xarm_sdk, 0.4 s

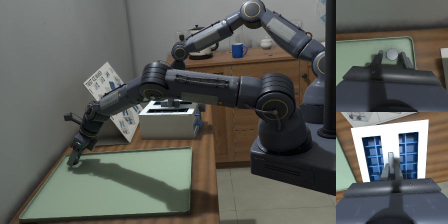R 634 15 125, 25 13 -96, 47 -88 0, 13. L 743 448 23, 51 27 -82, 47 -88 0, 50. Base. Camera -455 1190 612, 65 -69 -31, -75 -66 -10
right.set_servo_cartesian([634.3, 15.5, 125.1, -179.9, -16.2, 28.0])
right.set_gripper_position(101)
left.set_servo_cartesian([742.8, 448.5, 22.6, 180.0, -34.9, 27.9])
left.set_gripper_position(388)
base.move(0.0, 0.0, 0.0)

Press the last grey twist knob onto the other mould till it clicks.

right.set_servo_cartesian([633.8, 15.3, 124.8, -179.9, -15.1, 28.1])
right.set_gripper_position(3)
left.set_servo_cartesian([742.8, 449.3, 23.0, 180.0, -34.8, 27.9])
left.set_gripper_position(0)
